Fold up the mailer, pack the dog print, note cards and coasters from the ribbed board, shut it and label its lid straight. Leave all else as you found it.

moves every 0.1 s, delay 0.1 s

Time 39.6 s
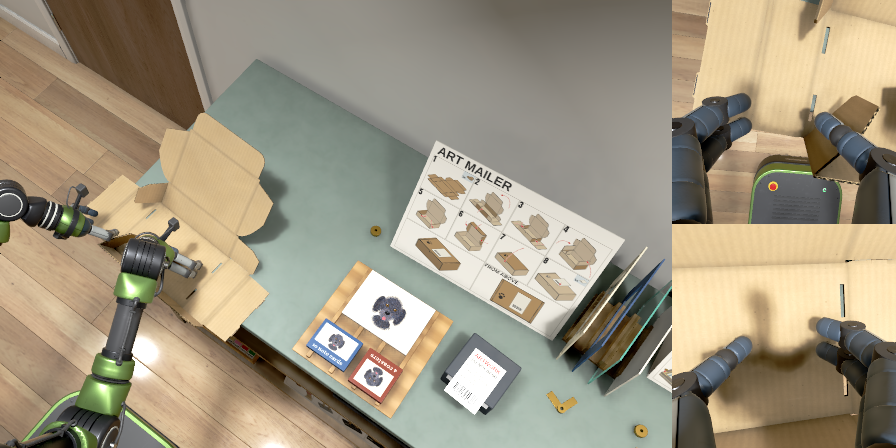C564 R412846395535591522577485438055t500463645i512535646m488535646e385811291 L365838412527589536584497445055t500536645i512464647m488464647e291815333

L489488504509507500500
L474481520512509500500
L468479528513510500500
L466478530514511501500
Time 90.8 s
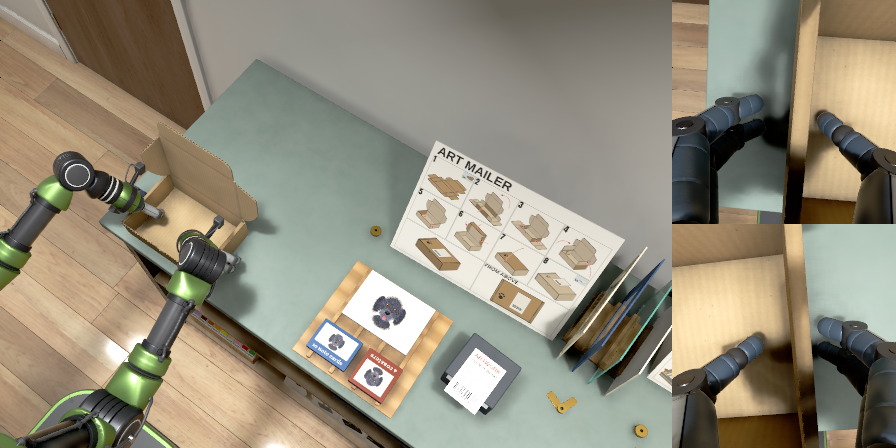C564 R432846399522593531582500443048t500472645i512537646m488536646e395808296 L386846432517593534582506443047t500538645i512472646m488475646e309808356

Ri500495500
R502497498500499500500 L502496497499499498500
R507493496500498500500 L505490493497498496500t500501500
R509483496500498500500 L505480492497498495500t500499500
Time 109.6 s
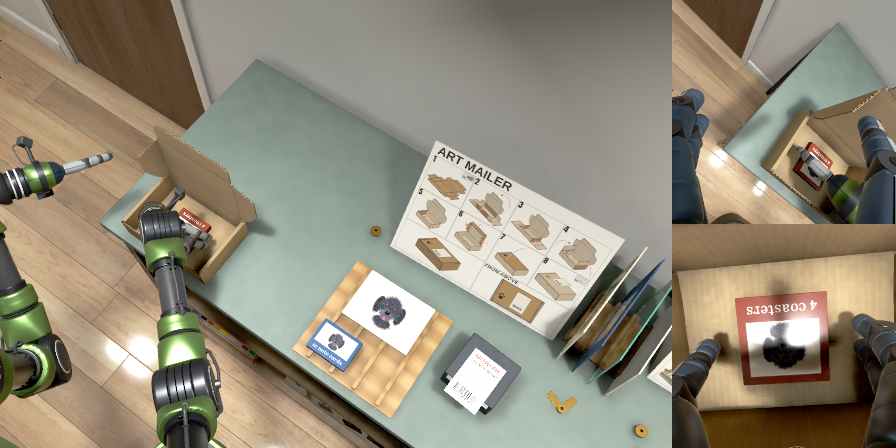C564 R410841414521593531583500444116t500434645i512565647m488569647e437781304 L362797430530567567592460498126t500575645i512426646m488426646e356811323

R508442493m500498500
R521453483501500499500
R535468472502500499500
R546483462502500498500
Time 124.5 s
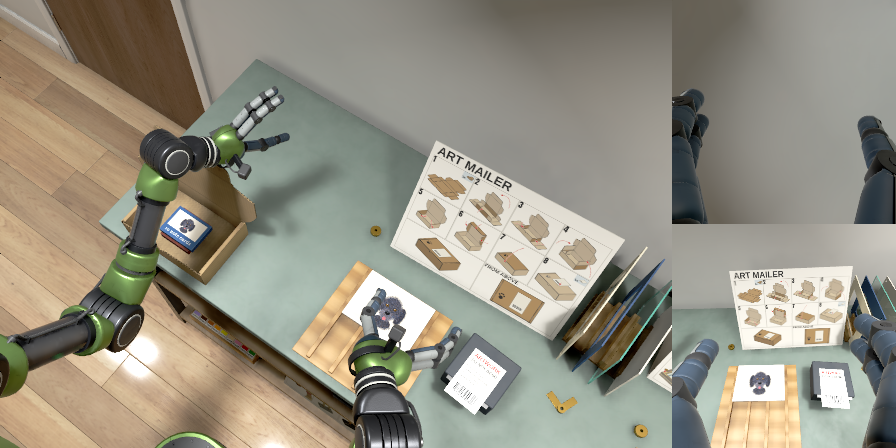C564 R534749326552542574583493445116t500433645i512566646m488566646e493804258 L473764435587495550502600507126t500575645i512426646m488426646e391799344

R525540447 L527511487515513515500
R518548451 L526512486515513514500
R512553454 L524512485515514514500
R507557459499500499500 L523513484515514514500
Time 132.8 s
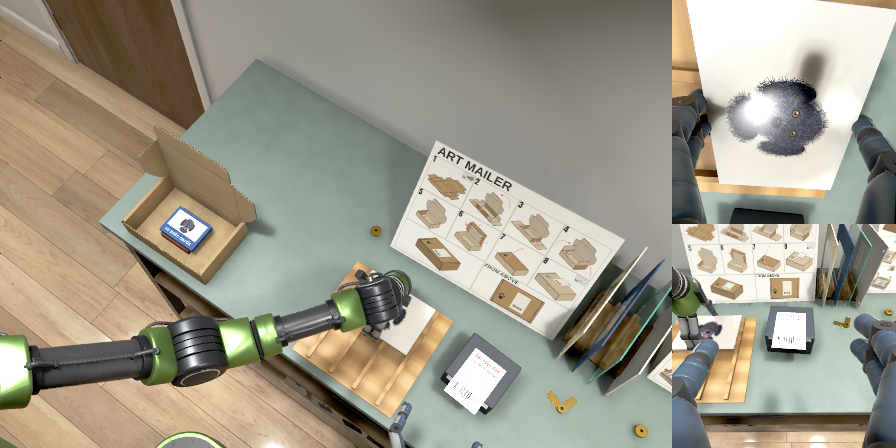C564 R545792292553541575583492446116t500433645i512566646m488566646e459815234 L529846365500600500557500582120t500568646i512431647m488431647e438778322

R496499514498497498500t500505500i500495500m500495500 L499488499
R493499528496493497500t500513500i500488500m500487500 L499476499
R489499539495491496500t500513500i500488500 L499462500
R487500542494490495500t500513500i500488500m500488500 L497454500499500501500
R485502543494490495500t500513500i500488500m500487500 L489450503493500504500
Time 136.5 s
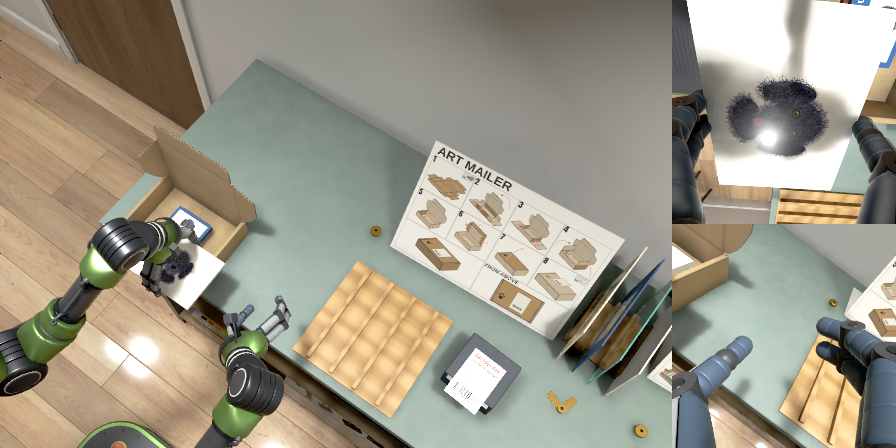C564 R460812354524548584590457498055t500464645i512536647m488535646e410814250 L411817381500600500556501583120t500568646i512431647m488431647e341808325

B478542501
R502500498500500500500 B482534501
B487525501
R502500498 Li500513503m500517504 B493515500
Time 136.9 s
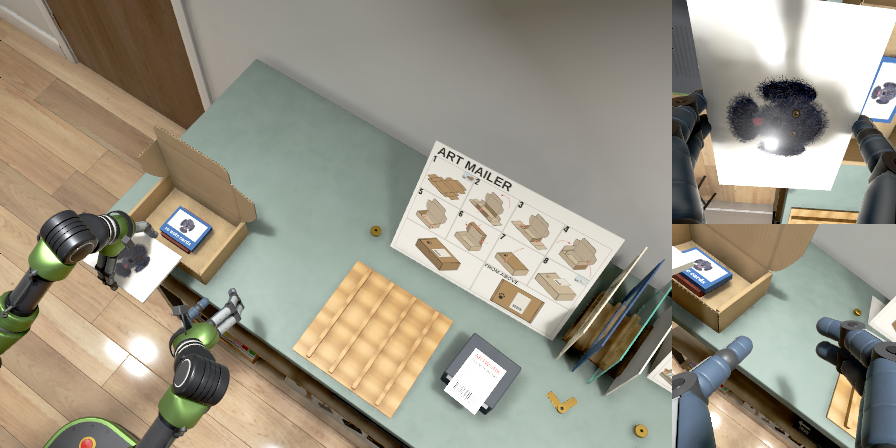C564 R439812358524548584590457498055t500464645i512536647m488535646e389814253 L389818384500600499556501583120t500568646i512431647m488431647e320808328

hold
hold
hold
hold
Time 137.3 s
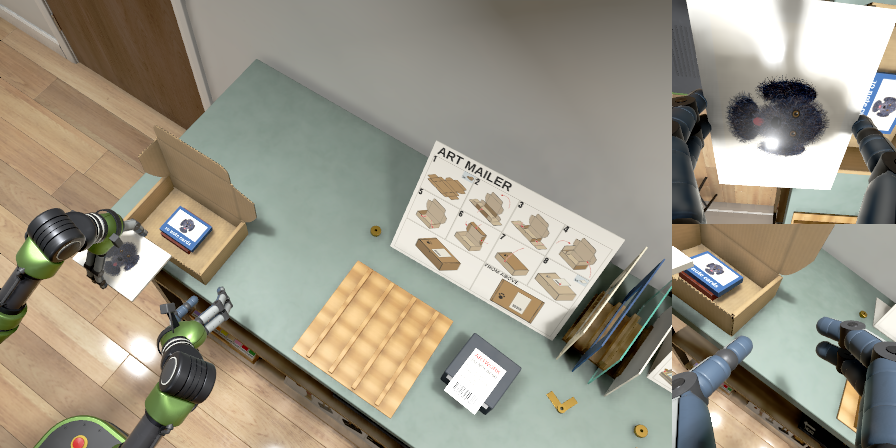C564 R435812358524548584590457499055t500464645i512536647m488535646e385814254 L386818385500600499556501583120t500568646i512431647m488431647e316808329

hold
hold
hold
hold
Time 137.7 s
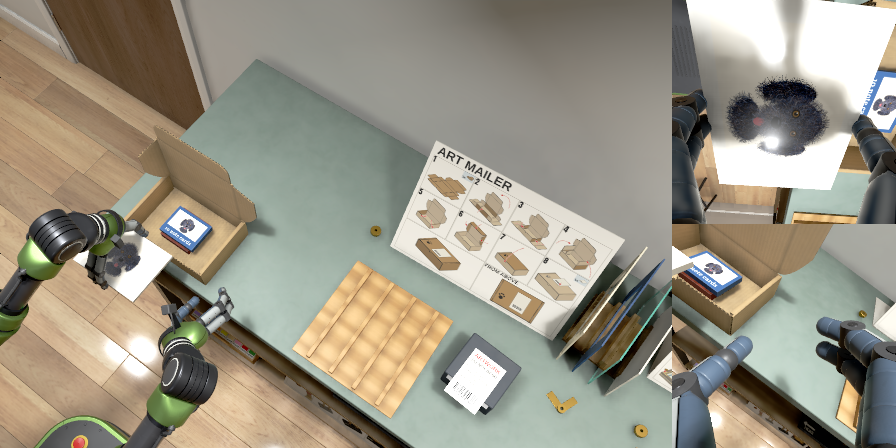C564 R435812358524548584590457499055t500464645i512536647m488535646e385814253 L386817385500600500556501583120t500568646i512431647m488431647e316808329

hold
hold
hold
R501499497 L511498511
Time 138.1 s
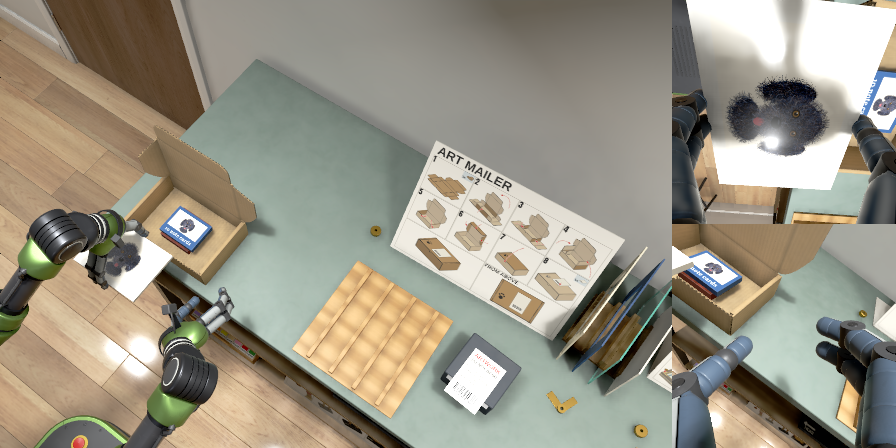C564 R436812358524548584590457499055t500464645i512536647m488535646e385814253 L386818385499600500556501583120t500568646i512431647m488431647e316808329

R503499495 L523498523
R505499493500501500500 L534498533
R505499493 L535498534501501499500
R503499494 L525498525
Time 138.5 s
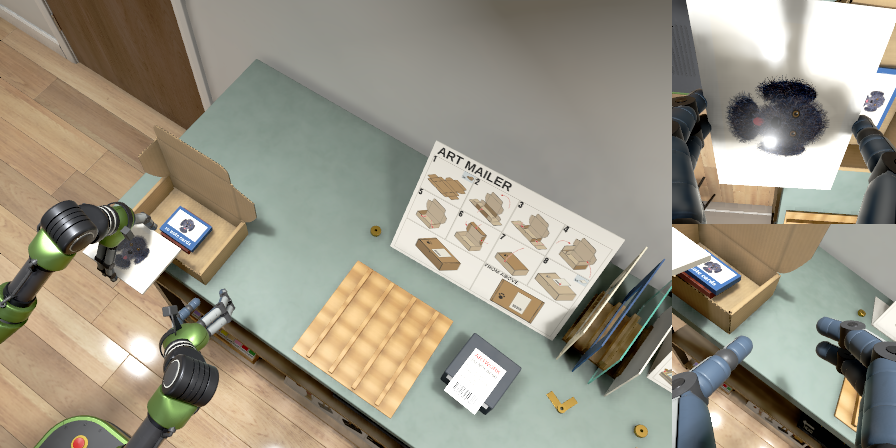C564 R436812357524548584590457498055t500464645i512536647m488535646e385814253 L392817390499600499556501583120t500568646i512431647m488431647e321805333

L513498513
hold
hold
hold
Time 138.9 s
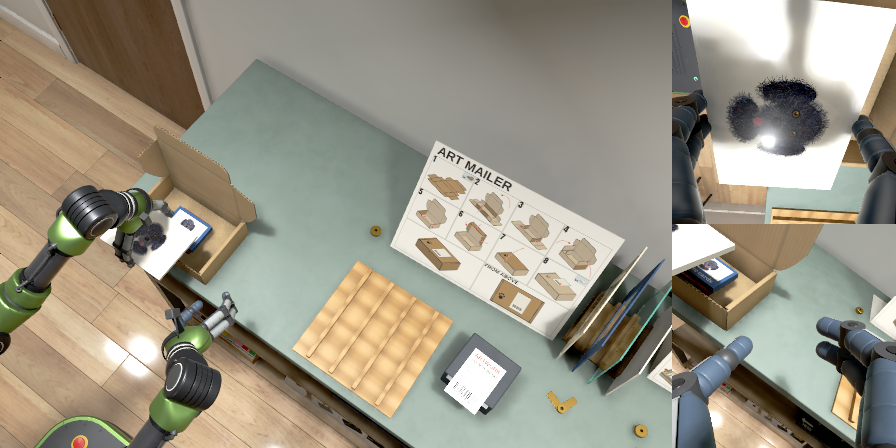C564 R437812356525548584590457498055t500464645i512536647m488535646e385814253 L398817397500600500557500582120t500568646i512431647m488431647e326802337

hold
R500499500
R499499503500500499500 L501500501
R496502520501497498500 L508507512
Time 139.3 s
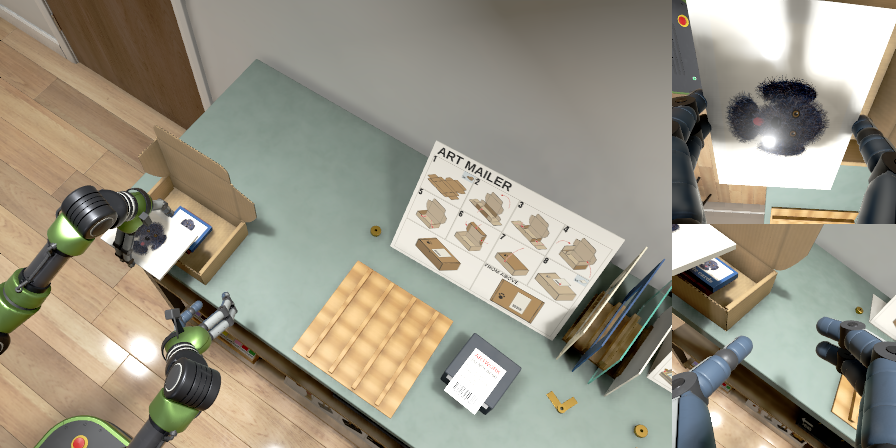C564 R437812356525548584590457498055t500464645i512536647m488535646e385814253 L398817397500600500557500582120t500568646i512431647m488431647e326802337

R493506541501494497500 L516515524
R490509557501493497500 L522522534
R488511564501493497500 L525525538
R485512565501493497500 L523528536
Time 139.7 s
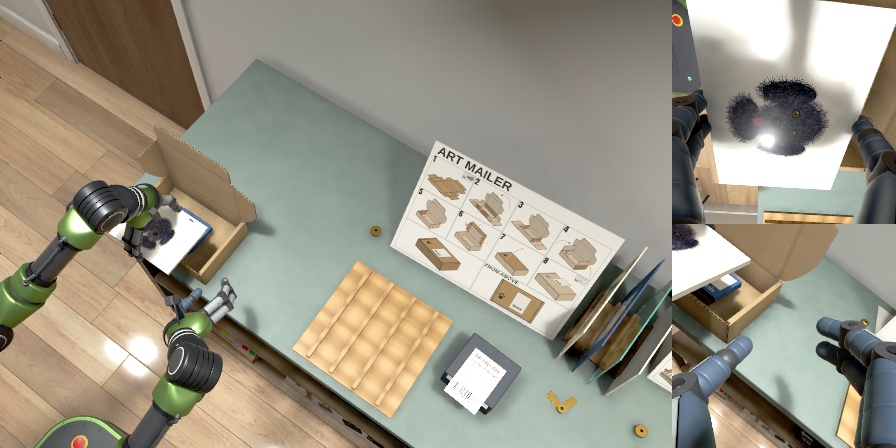C564 R436813366522547586589455502055t500464645i512536647m488535646e388814258 L403821403500600500557500582120t500568646i512431647m488431647e329799340

R483512565501494497500 L520530530
R482513564501495497500 L513532519
R482513564501496497500 L506532510
R482515564501496497500 L501529504
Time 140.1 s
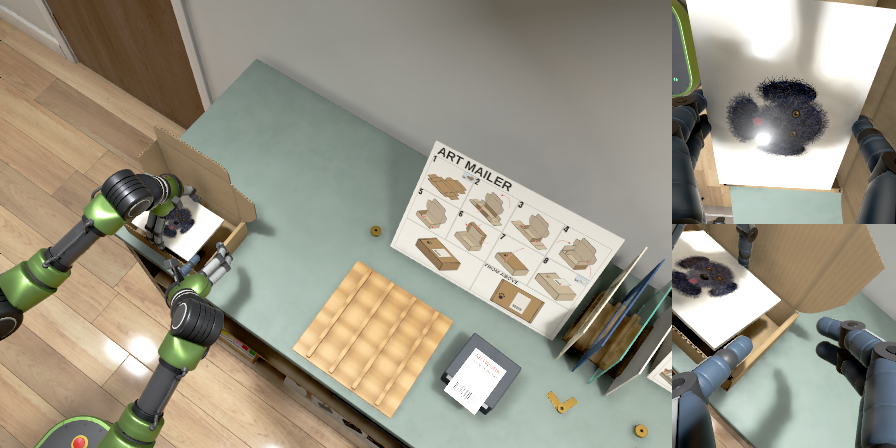C564 R431818387518545587588452507055t500464645i512536647m488535646e393811270 L410831413500600500557500582120t500568646i512431647m488431647e334794346

R483517561501496497500 L499527501i500517504m500517504
R487523547 L498527499
R493527531500498499500 Lt500485502
R497522515 Lm500524506
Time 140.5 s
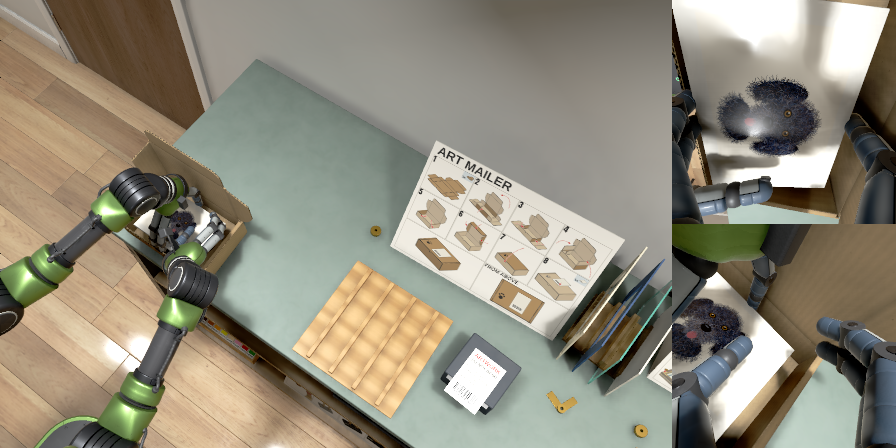C564 R426823406515544589586449510055t500464645i512536647m488535646e396805283 L411835414498600496557504582121t500561647i512422643m488423643e336791349

Li500525507
Lm500526507
L497517498507499496500t500489501
hold
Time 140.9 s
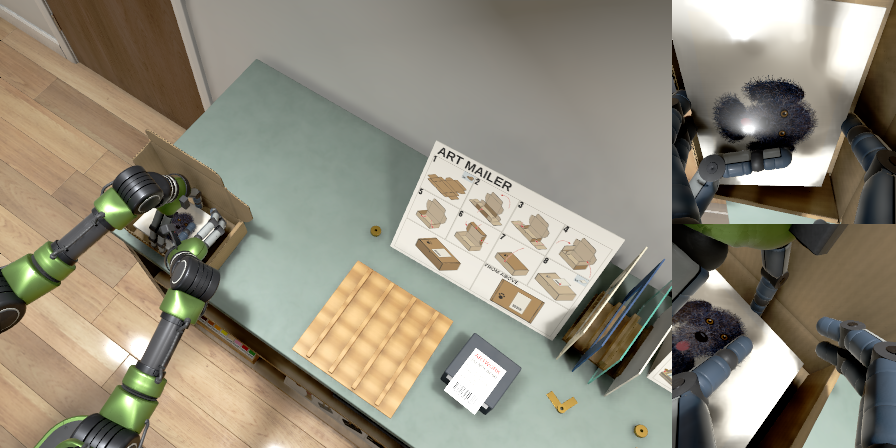C564 R425828410515544589585449511055t500464645i512536647m488535646e396805285 L411835414496600494557507582121t500558648i512420642m488421642e337790349

L498517499
hold
L498517499
R500500501
R500501502
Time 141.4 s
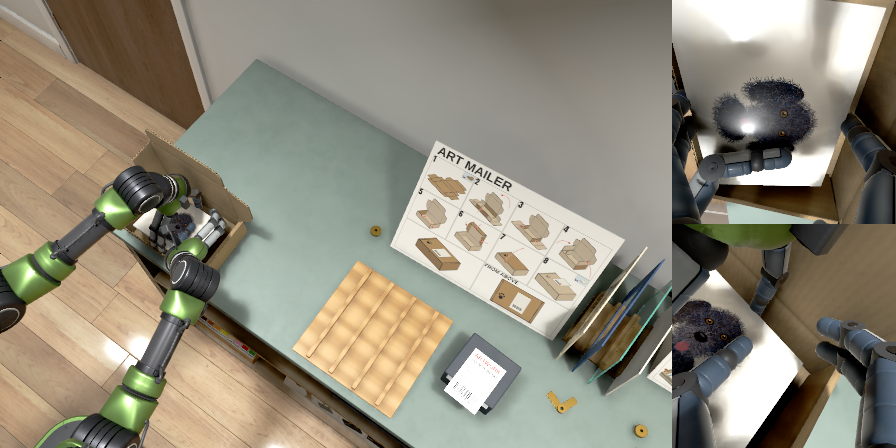C564 R425828410515544589585449511055t500464645i512536647m488535646e396805285 L411836414496600494557507582121t500558648i512420642m488420642e337790349

hold
hold
hold
R500508501 Lt500492501i500520507m500520507
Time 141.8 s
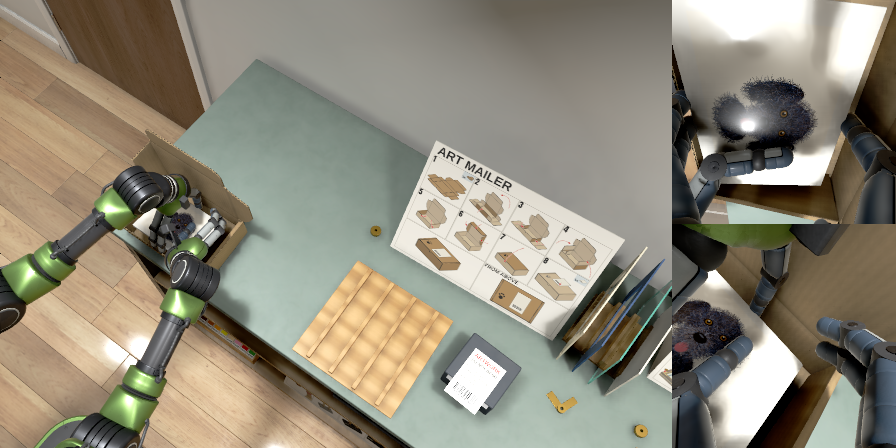C564 R425828410515544589585449511055t500464645i512536647m488535646e396804285 L411836414496600494556507582121t500558648i512420642m488420642e337790349

R500516501t500499501 Lt500497501i500507503m500507503
R500520500 Lt500501500i500499500m500499500
R500518500 L498515498t500503500i500499500m500499500
Rt500499500 L497509497
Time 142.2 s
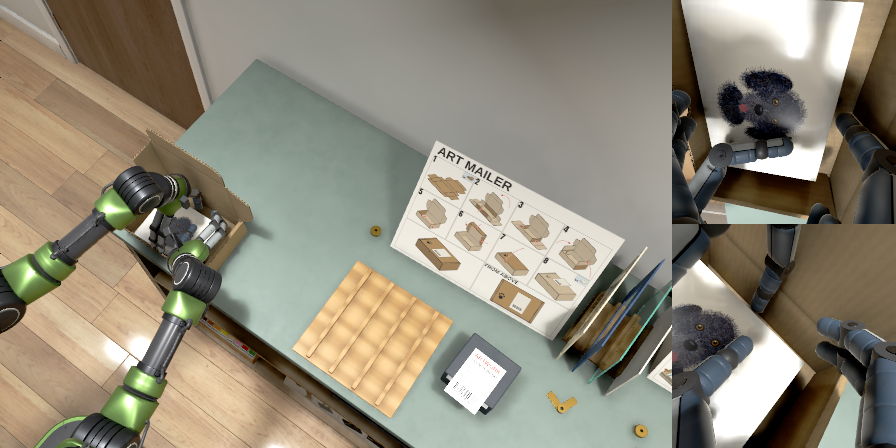C564 R425833411514544589586449511053t500465646i512536647m488535646e396805285 L411836415497600495556506582124t500558648i512417640m488417640e337790349

R501509499t500497500 L496503496
Rt500496500 L496496495
L496488496i500502502m500503502
Rt500495500 L495478497
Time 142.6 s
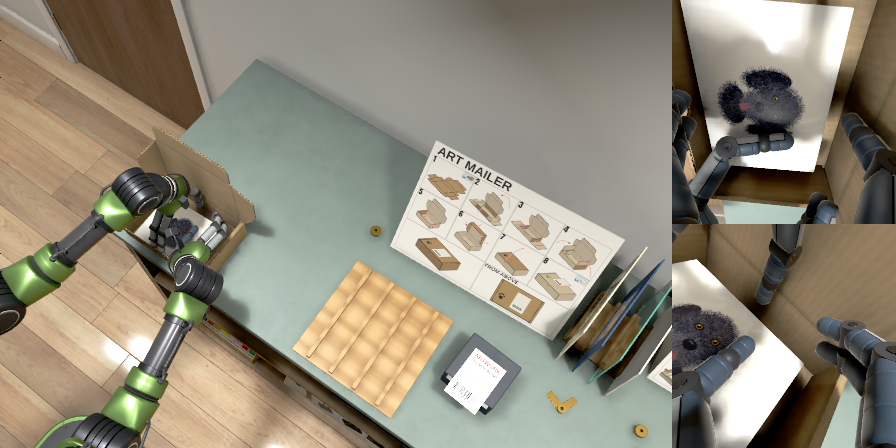C564 R425834411514544589586450511053t500466645i512536647m488535646e396805285 L411835415498600497556504583125t500560648i512419642m488418641e336791348

L492469497504498497500
Rt500494500 L481464496504495497500t500505499i500504502m500506502
Rt500494501 L467465495504491496500t500507499i500509503m500509503
Rt500493501 L456466493505488495500t500508498i500510503m500509503
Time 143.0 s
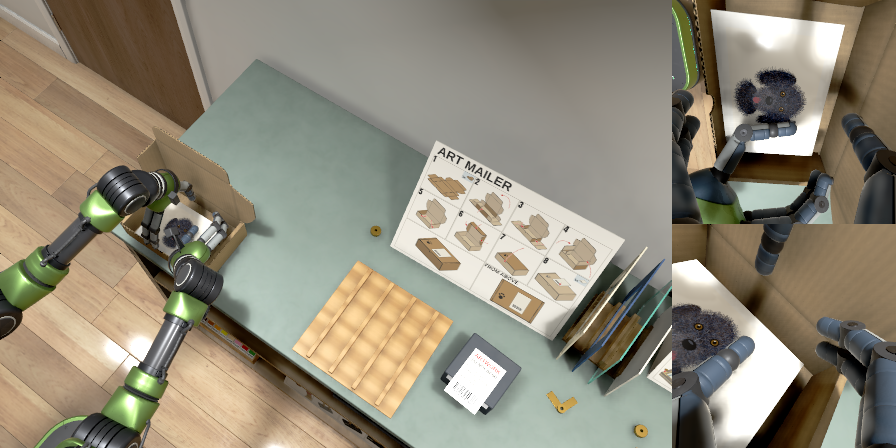C564 R425834411514543589586450511053t500465645i512536647m488535646e396805285 L407825414501600502554498584124t500562647i512420643m488422643e333794346

L449468492505486495500i500508503m500507503
Rt500493501 L446470492506485495500t500503499i500505502
Rt500493501 L448472492505485496500m500503501
L462480494504489497500
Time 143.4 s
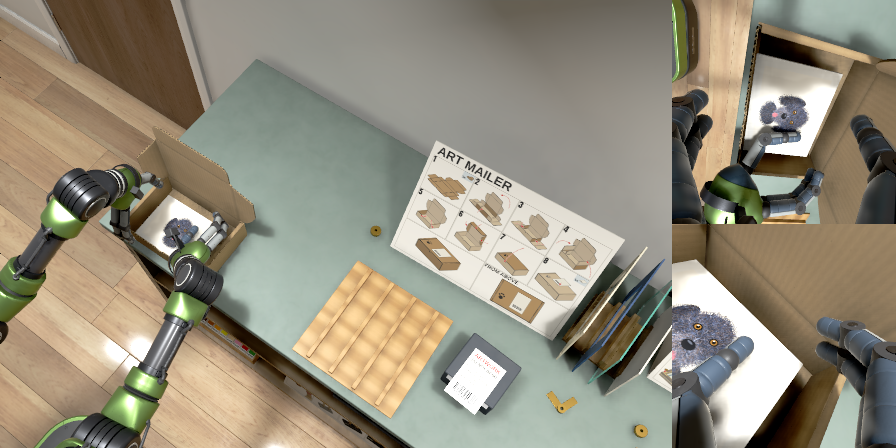C564 R425834411514543589586450511054t500465645i512536647m488535646e396805285 L389814411507599510538488592122t500569646i512430646m488430646e322803340

Rt500492501 Li500501500
L492496499t500501500i500501500
hold
Rt500492501
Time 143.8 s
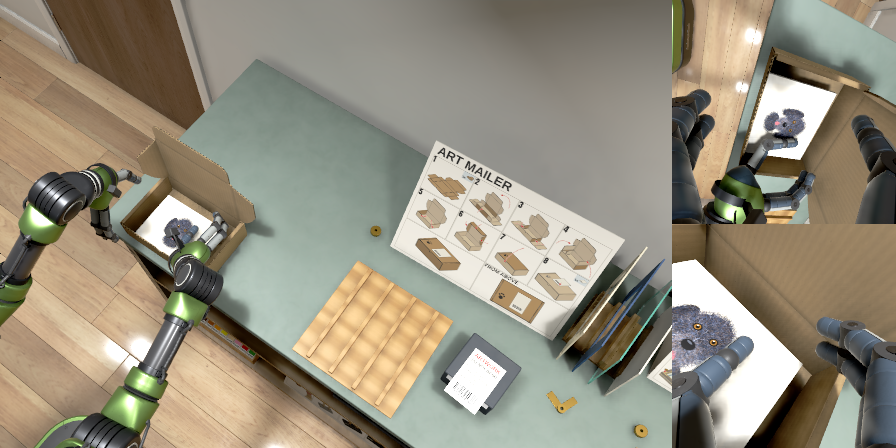C564 R425834411514543589586450511054t500464645i512536647m488535646e396805285 L384811411508599512533486594122t500570646i512431647m488431646e320804338

hold
Rt500491501
hold
L500501500
Rt500491500
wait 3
Rt500491501 L488496506499493497500t500492500i500508500m500509500
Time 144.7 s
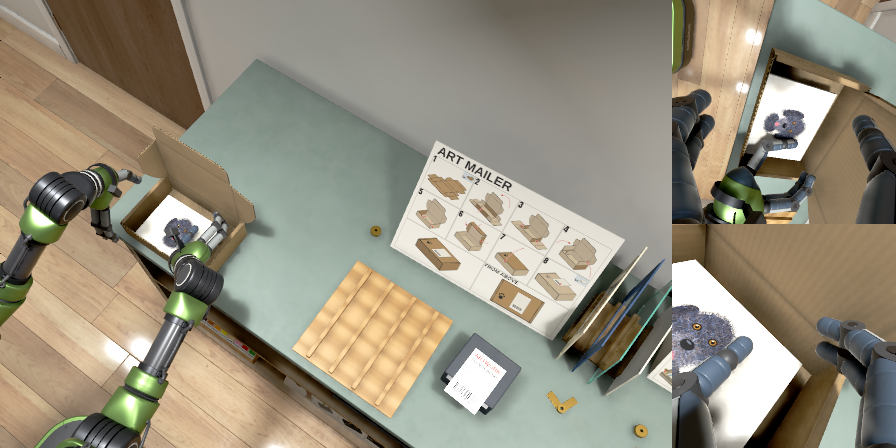C564 R425834411514543589586450511054t500464645i512536647m488535646e396805285 L384811411508599512533486594122t500570646i512431647m488431646e320804338

Rt500490501 L477492512499486495500t500489500i500512500m500513500
L468488516499480493500t500489500i500511500m500512500
L465487517499478492500t500490500i500511500m500512500
L464487517500477491500t500490499i500512500m500512500
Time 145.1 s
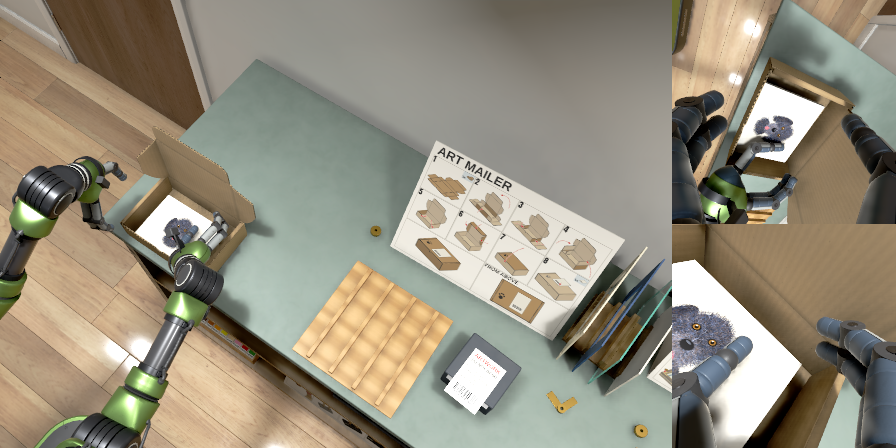C564 R425834411515543589586450511055t500464645i512536647m488535646e396805285 L376808415513598512514486598096t500558646i512444647m488445647e317805340

L464487516500477491500t500490499i500512500m500512500
L464486515500477491500t500489500i500511500m500512500
L464486514501478491500t500488500i500512500m500512500
L464487514501478491500t500488500i500505500m500505500
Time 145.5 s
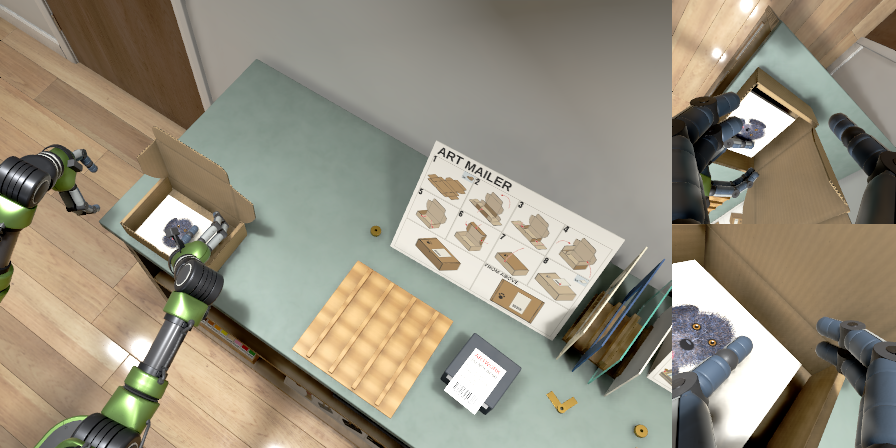C564 R425834411515543589586449511055t500464645i512536647m488535646e396805285 L366805420519597516490486599072t500547645i512456647m488458647e314805341

L464487513501478491500t500495500i500505500m500505500
L463486512501478491500i500501500m500501500
L463486511502478491500t500496500i500505500m500505500
L463486510502477491500t500498500i500503500m500501500
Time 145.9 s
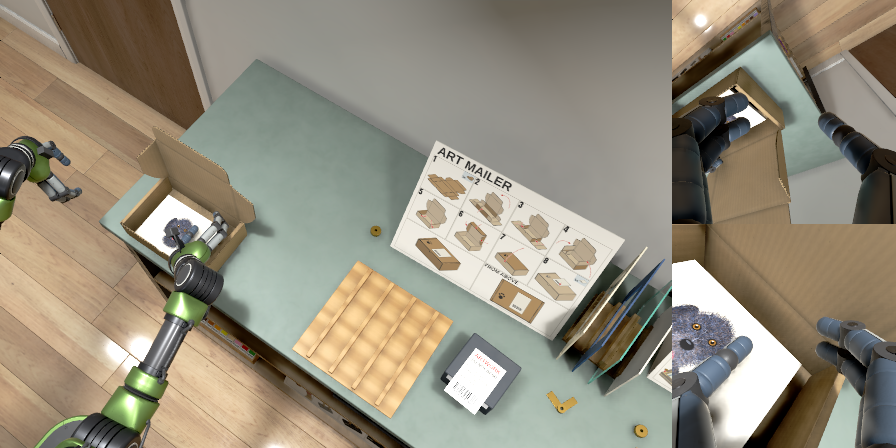C564 R425834411515543589586449511055t500464645i512536647m488535646e396805285 L354800424524594522465487593060t500539646i512462647m488463647e310806342

L463486510503478491500t500495499i500504499m500504499
L462486509503478491500t500499500i500501500m500499500
L462486508503478490500t500501500m500499500
Rt500490500 L462486507504478490500t500501500
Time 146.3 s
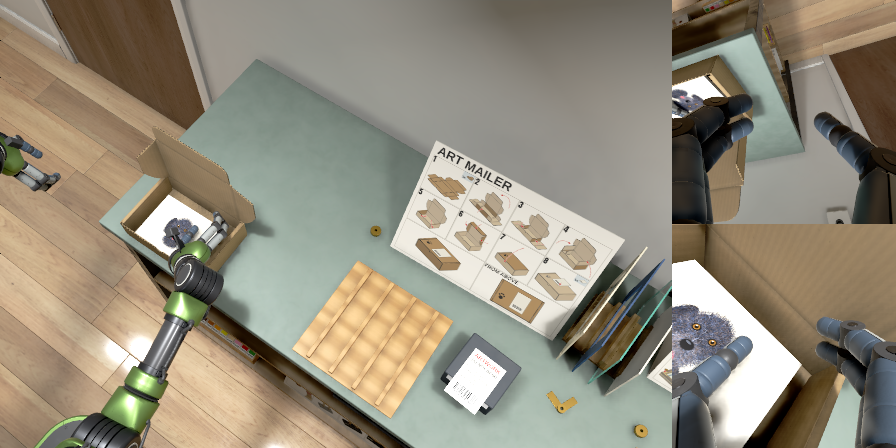C564 R425834411515543589586449511055t500464645i512536647m488535646e396805285 L342796428527591532442489581053t500535645i512465646m488465646e307807342

L467487506504479490500t500501500
L489492507501485487500
L516498507498491482500
L536502508496496479500
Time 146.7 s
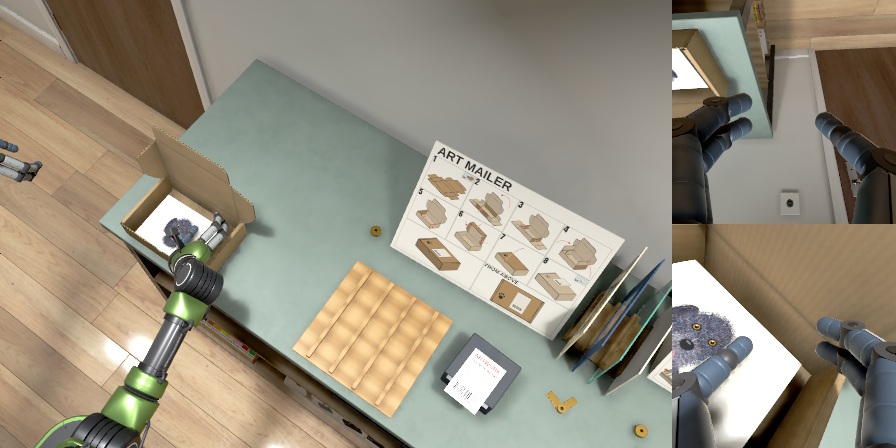C564 R425834411515543589586449511055t500464645i512536647m488535646e396805285 L334792430532586540425496566055t500536645i512465647m488465646e304807342

Rt500489501 L545504506494498477500
L546503504493499477500
L545501503492498477500
R498505498 L543500502491498478500
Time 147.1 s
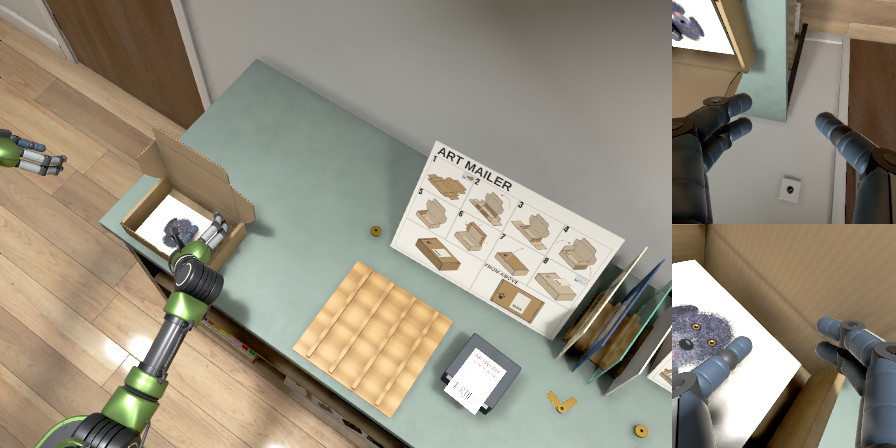C564 R425834411515543589586449511055t500463645i512536647m488535646e396805285 L349793432551578536425519564055t500536645i512465647m488465646e305806345

L542500501490497478500
L541499500490497478500
L539498499489496479500
L538497498488496480500
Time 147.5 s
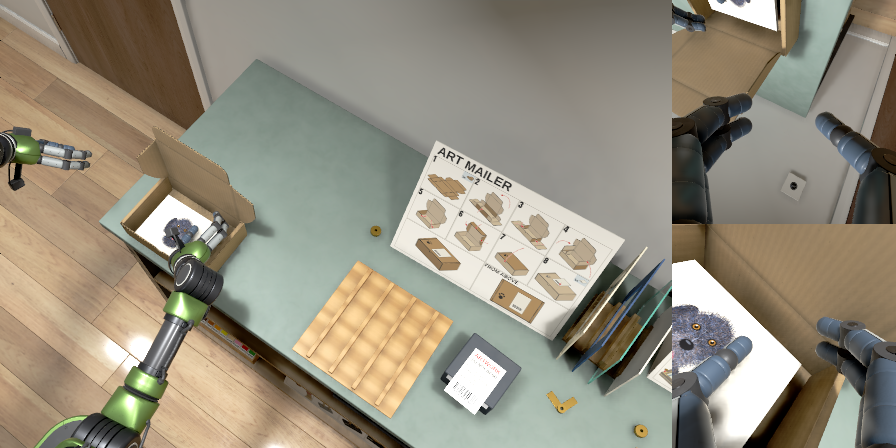C564 R425834411515543589586449511055t500463645i512536647m488535646e396805285 L363793433568567531431544558055t500536645i512465647m488465646e307804347

L536497498487495480500
L534496498486495481500
L532496498485494481500
L531495497484494482500
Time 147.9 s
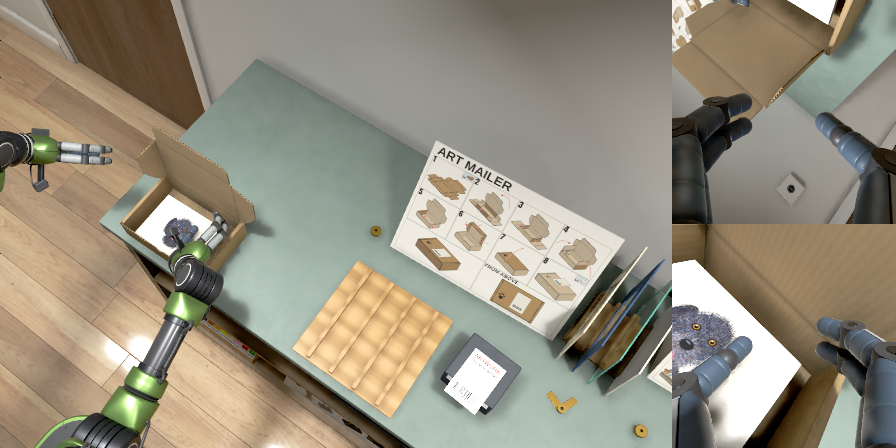C564 R425834411515543589586449511055t500463645i512536647m488535646e396805285 L375792433580554526440566546055t500536645i512465647m488465646e309803350

L530495496483494483500
L529495496483494484500
L527495496483494485500
L526495496482494485500
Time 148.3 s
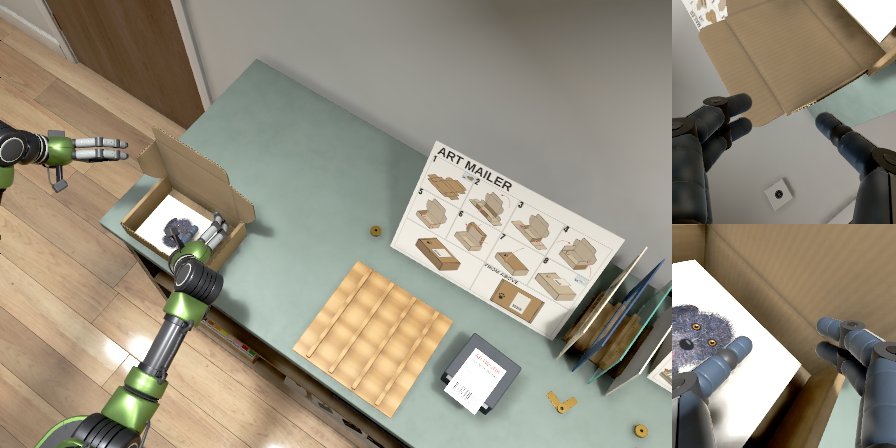C564 R425834411515543589586449511055t500463645i512536647m488535646e396805285 L386790431588542523453585525055t500536645i512465647m488465646e311801352

L525495496481494486500
L523495497481494487500
L522495496480494488500
L521496496480494489500
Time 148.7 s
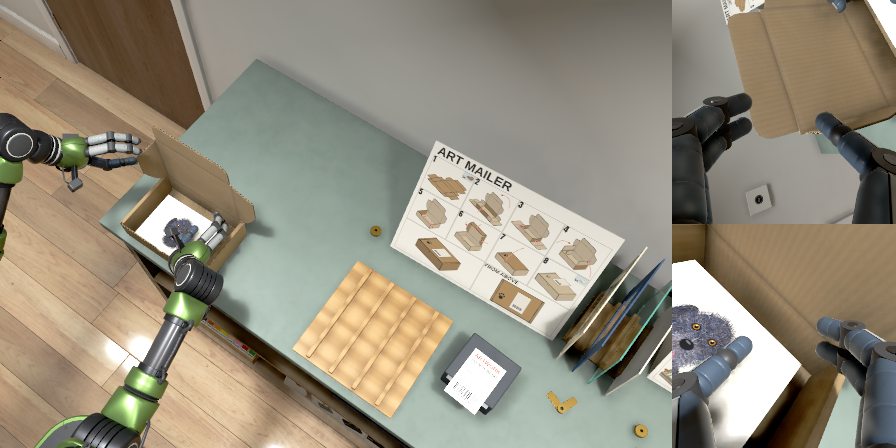C564 R425834411515543589586449510055t500463645i512536647m488535646e396805285 L394788431592533521465593506055t500536645i512465647m488465646e313800354

L521496496479494489500
L520496496479494490500
L518497496480494491500
L512497496485496494500
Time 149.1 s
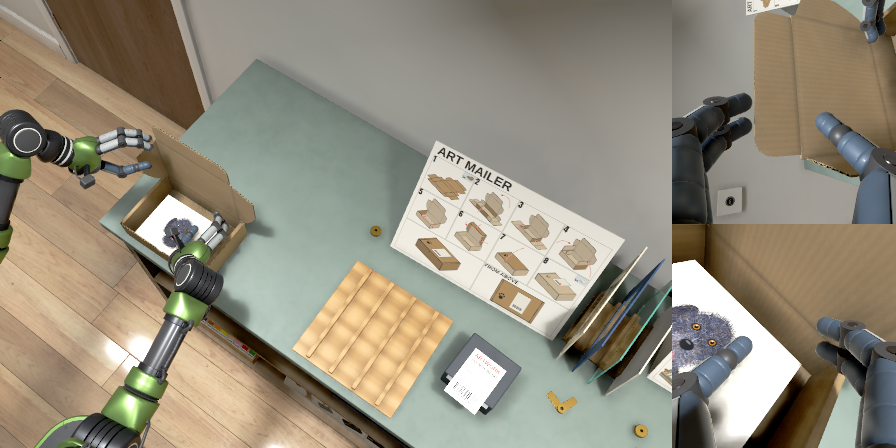C564 R425834411515543589586449511055t500463645i512536647m488535646e396805285 L401787429594527521477595482055t500536645i512465647m488465646e314798356

hold
Rt500489501
hold
hold
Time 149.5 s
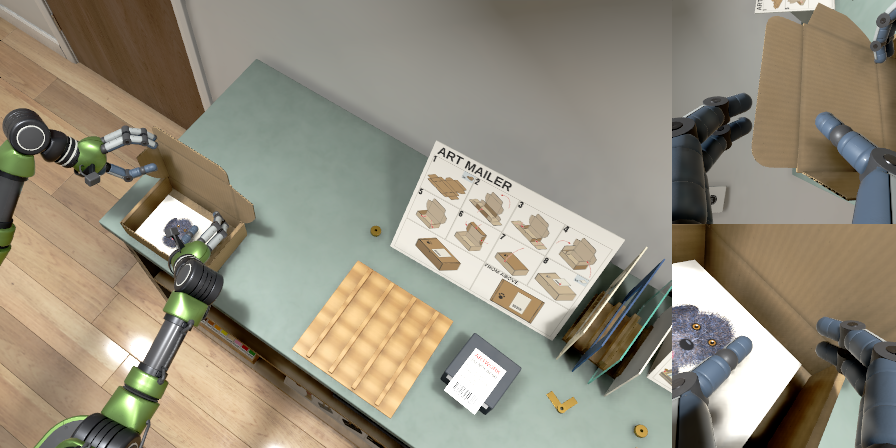C564 R425834411515543589586449511055t500463646i512536647m488535646e396805285 L403786429594526521481594472055t500536645i512465647m488465646e315797357

L509501513495500503500
L517502526490500506500
L520508530490500507500
L517514525
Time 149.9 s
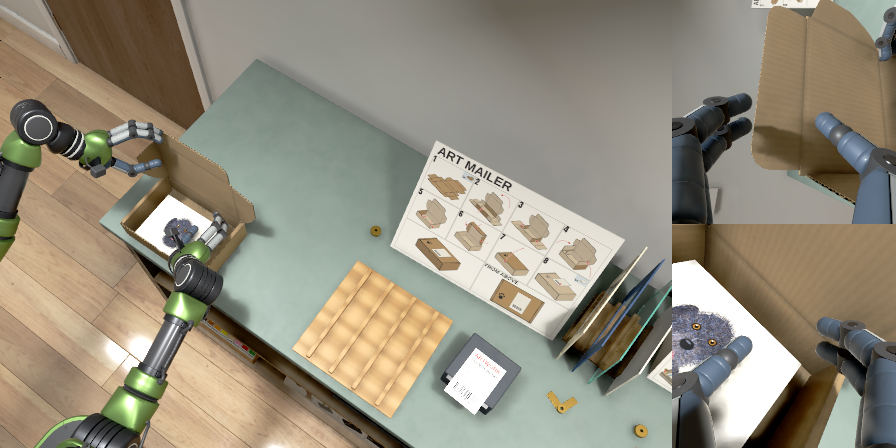C564 R425834411515543589586449510055t500463646i512536647m488535646e396805285 L406787433593530519478591466055t500536645i512465647m488465646e318794360

L508517512502500499500
L500516501509500494500
Rt500489500 L494514492514500490500
L491511488517499489500
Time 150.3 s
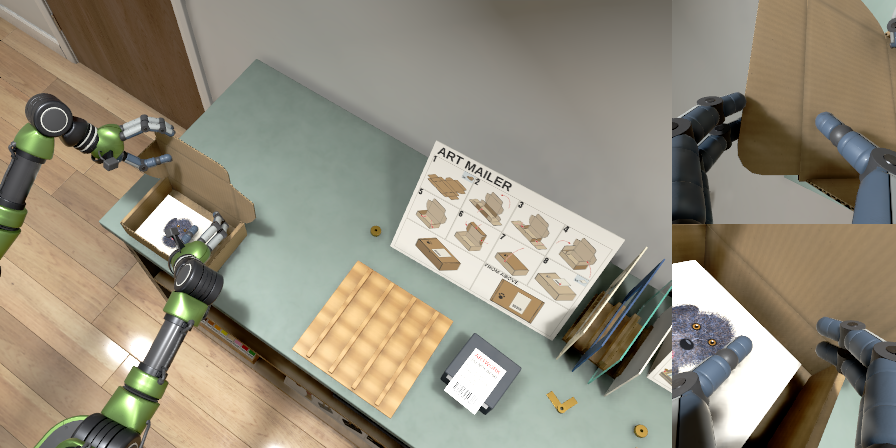C564 R425834411515543589586449511055t500463646i512536647m488535646e396805285 L409792437594526520480593470059t500536645i512457647m488464646e319792362

L490509486519499488500i500509499
L491508487520499488500i500512499
L491509488520500487500i500514499m500502500
L492510489519500487500i500516498m500503500
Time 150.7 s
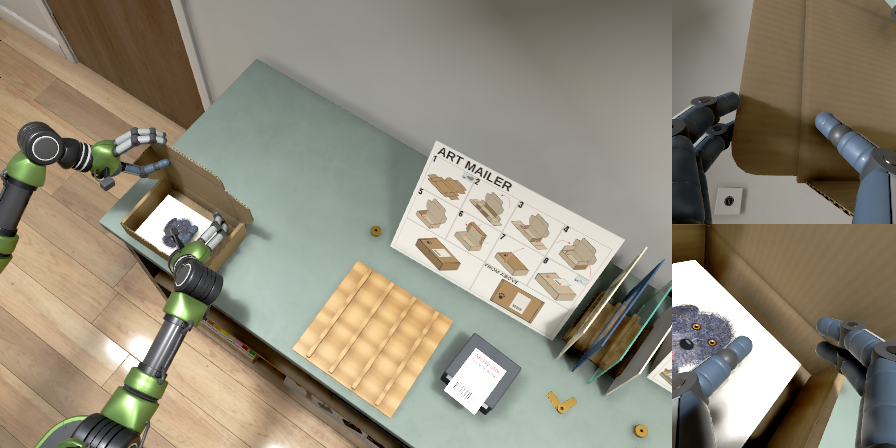C564 R425834411515543589586449510055t500463646i512536647m488535646e396805285 L406793434596511524492599488061t500537645i512455647m488462647e314799354

L493511490519500487500t500498500i500506499
L494513492519500487500t500491498i500509499m500508499
L495515493520500487500t500484497i500514499m500513498
L496517495520499487500t500482496i500517499m500517497
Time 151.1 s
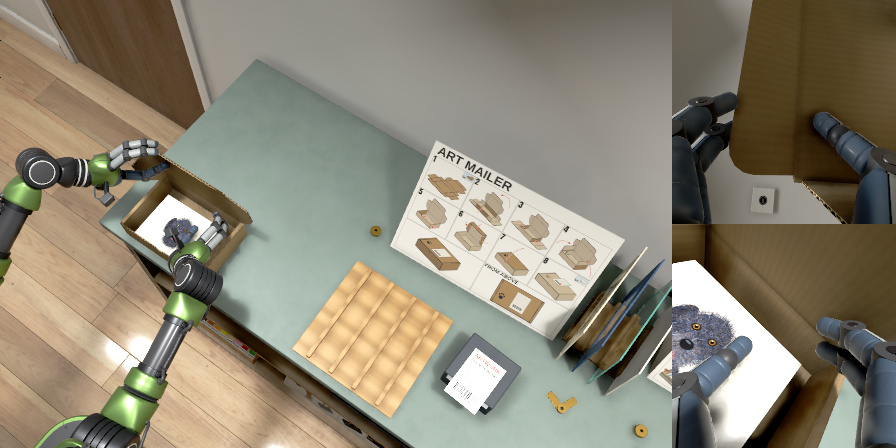C564 R425834411515543589586449510055t500463646i512536647m488535646e396805285 L404795431597491523507599509059t500533644i512453646m488461647e308805345

L497522496520499487500t500488497m500516498
L499530499518499488500t500499500i500513500m500511499
L501537503511499493500t500518504m500502501
L503534506503499498500t500518504i500510500
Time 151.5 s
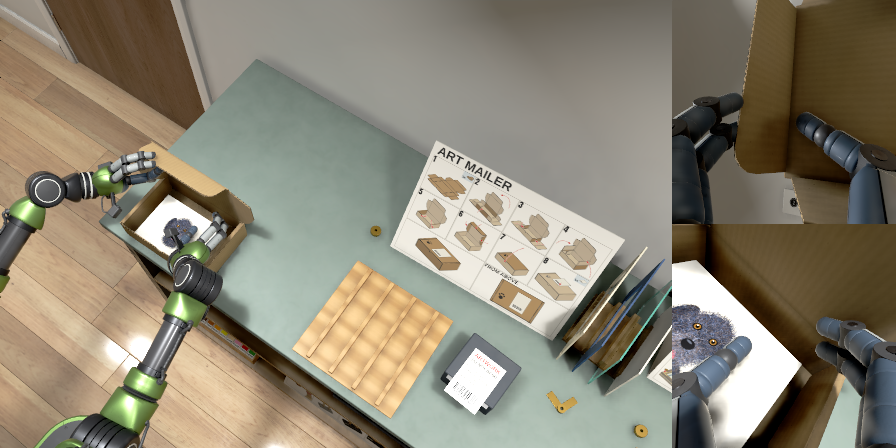C564 R425834411515543589586449510056t500463646i512536647m488535646e396805285 L404800430594473519521593530041t500520642i512458646m488467646e305808340

L501517501494499504500i500511500
L496496494488500509500i500511500
L492479489484500512500i500511499m500502499
L490472487482499513500m500502499
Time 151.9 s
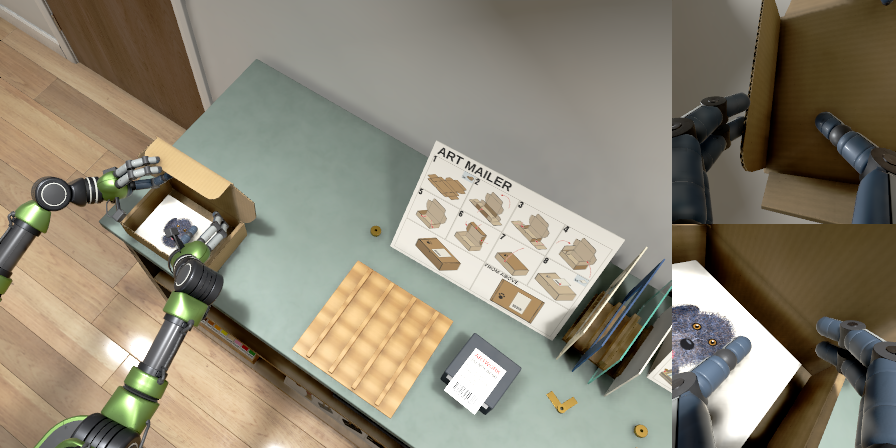C564 R425834411514543589586450511056t500462645i512536647m488535646e396805285 L404805430595478521517595524056t500536645i512465647m488463647e305808340

Rt500491500 L490469487481499513500m500503499
L491470488482499513500
L493478492487500509500i500502500m500501500
L496487495i500496500
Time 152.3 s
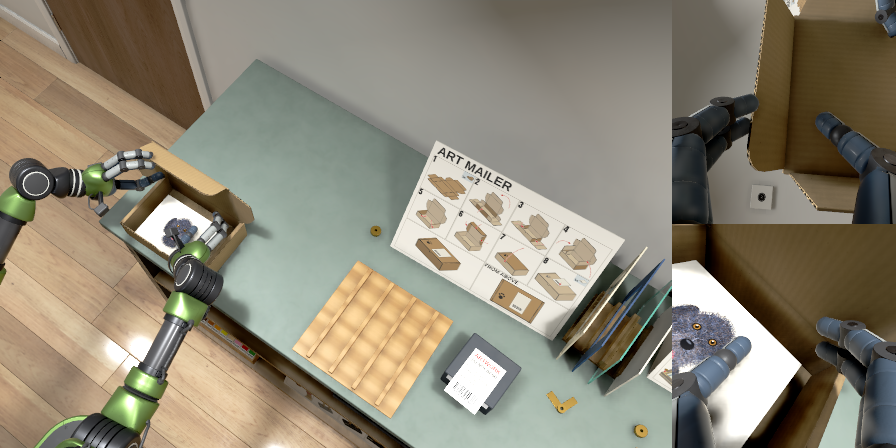C564 R425834411514543589586450511056t500463645i512536647m488535646e396805285 L401796426597496525503600504052t500537645i512471646m488465646e305808340

Rt500491501 Li500494500m500499500
hold
hold
Rt500492501 L500499500500500500500
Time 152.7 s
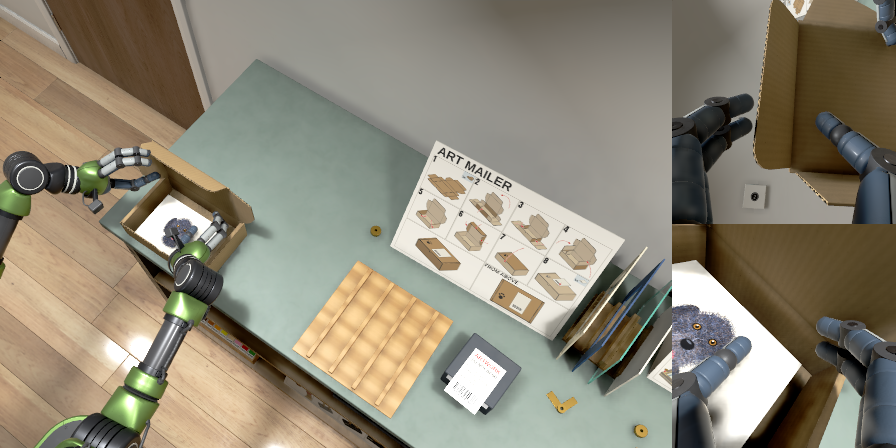C564 R425834411514543589586450511056t500463645i512536647m488535646e396805285 L401794426597500524500600500054t500537645i512466646m488465646e306807342

L497500498496498500500i500499501
L492501496490493500500
L488502494484490499500
L486503493481487498500
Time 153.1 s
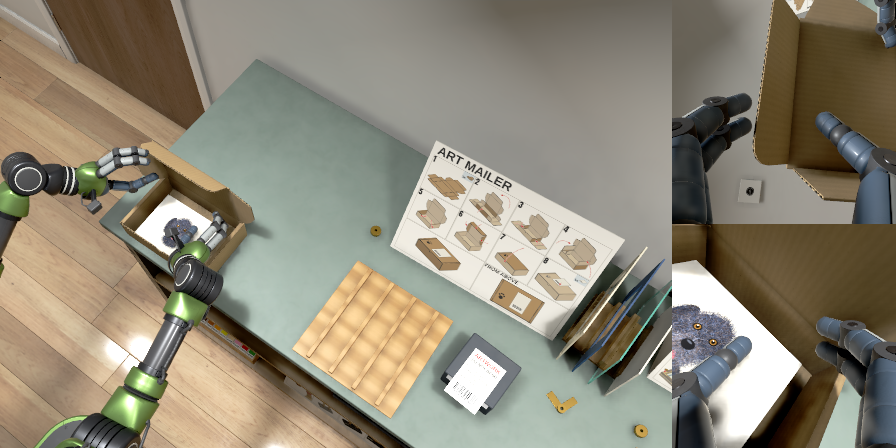C564 R425834411514543589586450511055t500463646i512536647m488535646e396805285 L399794425596501528500600494055t500537645i512464647m488464646e306807341

L485503493480487498500
L485504493480486498500
R499500498 L485503493480486498500
R499492497498501500500 L486504493479486498500
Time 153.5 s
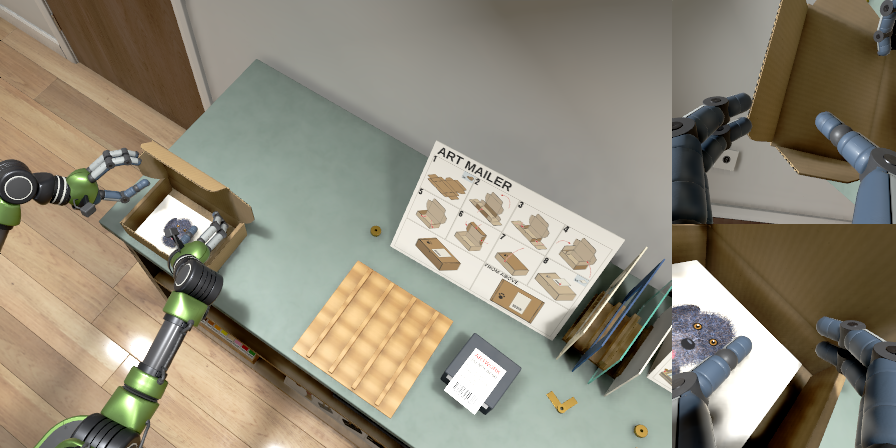C564 R425834411514543589586450511055t500463646i512536647m488535646e396805285 L394795423591507542505596473055t500537645i512464647m488464646e304809337

R498485495498502502500 L487504494479487498500
R499481492497503504500t500494500 L488505494479487498500
R500480490497505507500t500503500 L488506494479487499500
R502484488496507509500t500507499 L489506494480486499500
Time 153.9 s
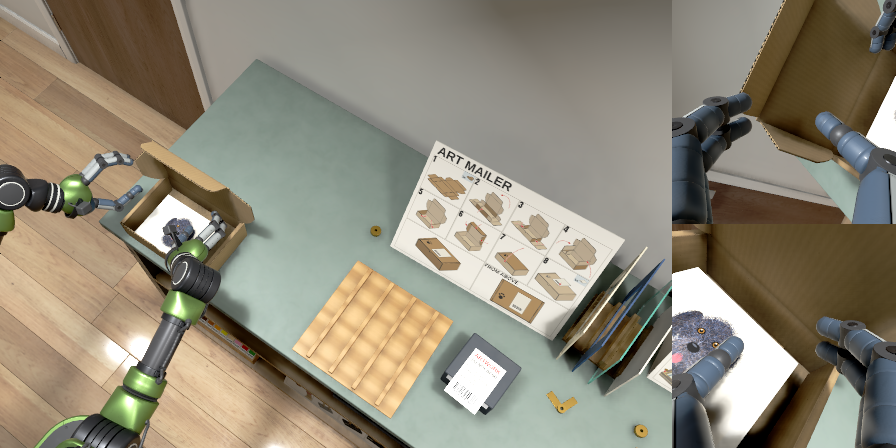C564 R425830409515546587587452510063t500455646i512536647m488535646e396805284 L390797422584516552513587452055t500537645i512465647m488464646e302810334

R503489487495508511500t500507499 L490506495480486499500
R503493487495509512500 L491507495480486498500
R503495487495510513500t500502500 L491508496479487498500
R503496486495510513500 L492509496479487498500
